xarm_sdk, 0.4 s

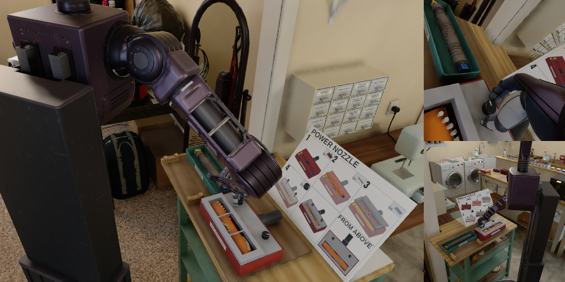R 322 -314 71, 0 -1 -100, 98 -22 0, 32, tips 13 17 105, 20 62 106, 5 61 105, -8 35 50, -19 34 46. Base. Camera -481 -496 854, 78 29 -56, 37 -93 4
arm.set_servo_cartesian([321.9, -314.4, 71.2, -179.9, 0.4, 77.5])
arm.set_gripper_position(338)
arm.move_thumb(12.9, 16.7, 104.8)
arm.move_index(20.2, 61.8, 105.7)
arm.move_middle(5.1, 60.9, 105.2)
arm.move_ring(-8.2, 34.9, 50.3)
arm.move_little(-18.5, 33.7, 46.0)
base.move(0.0, 0.0, 0.0)

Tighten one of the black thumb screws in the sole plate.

arm.set_servo_cartesian([321.8, -312.7, 71.3, -180.1, 0.0, 132.4])
arm.set_gripper_position(327)
arm.move_thumb(12.6, 17.3, 104.8)
arm.move_index(19.9, 61.2, 105.7)
arm.move_middle(5.1, 61.2, 105.2)
arm.move_ring(-8.2, 33.4, 54.7)
arm.move_little(-17.5, 32.5, 49.5)
base.move(0.2, 0.0, 0.0)
